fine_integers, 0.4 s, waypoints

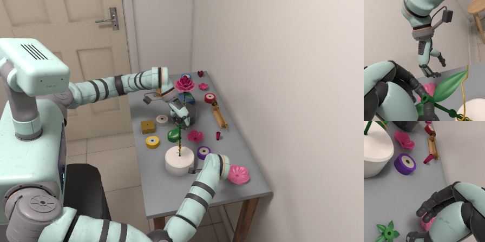R 607 -31 887, 0 0 -100, 53 85 0, 24, tips 12 21 104, 17 58 105, 4 58 105. L 511 121 1015, 4 -6 -100, -63 77 -7, 2, tips 14 -27 90, 15 -47 92, 5 -37 57. Base. Camera 329 -649 1754, 17 73 -67, 97 -22 1
60697,-3085,88683,8601,30198,56,2415,1234,2077,10418,1738,5754,10545,367,5750,10523,51131,12053,101508,-10473,29454,-1108,173,1446,-2736,9047,1547,-4666,9170,529,-3673,5736,0,0,0

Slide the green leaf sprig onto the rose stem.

60705,-3077,88678,8600,30197,48,2467,1245,2053,10417,1736,5752,10547,301,5721,10496,51085,12065,96816,-10486,29446,-1109,21,1530,-2868,9025,1613,-4461,9049,523,-3674,5780,-19,17,0
